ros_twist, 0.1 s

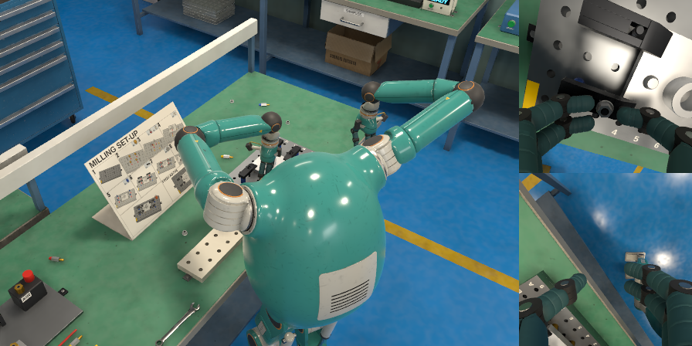R 281 -399 159, 1 1 -100, -100 0 -1, 42, tips 0 -30 146, 12 28 146, -12 29 147. L 383 -78 76, 2 1 -100, 72 -69 1, 22, tips 0 20 130, 12 -19 130, -12 -18 130. Base. Camera -839 592 1311, 67 -35 -66, -45 -89 1

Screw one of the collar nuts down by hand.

right_twist: {linear: {x: 0.000, y: 0.000, z: 0.000}, angular: {x: 0.00, y: 0.00, z: 0.00}}
right_gripper: {position: 0.041}
right_thumb: {thumb_x: 0.000, thumb_y: 0.000, thumb_z: 0.000}
right_index: {index_x: 0.000, index_y: 0.000, index_z: 0.000}
right_middle: {middle_x: 0.000, middle_y: 0.000, middle_z: 0.000}
left_twist: {linear: {x: 0.000, y: 0.000, z: 0.000}, angular: {x: 0.00, y: 0.01, z: 1.99}}
left_gripper: {position: 0.022}
left_thumb: {thumb_x: 0.000, thumb_y: 0.000, thumb_z: 0.000}
left_index: {index_x: 0.000, index_y: 0.000, index_z: 0.000}
left_middle: {middle_x: 0.000, middle_y: 0.000, middle_z: 0.000}
cmd_vel: {linear: {x: 0.000, y: 0.000}, angular: {z: 0.00}}
